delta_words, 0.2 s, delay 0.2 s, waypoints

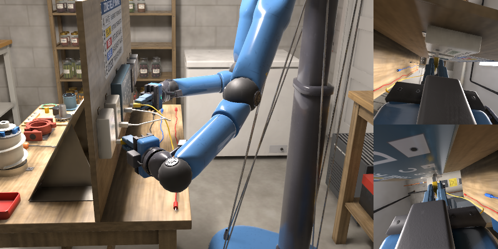R -160 408 1289, -42 0 -91, 0 100 0, 12. L -151 407 950, -57 1 82, -1 -100 0, 12. Base. Camera 601, 0 35 94, 100 -1 0

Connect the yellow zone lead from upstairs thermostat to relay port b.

R left 10 up 1 tipaway 0 close 12 L left 6 tipnear 1 close 12 B500500500
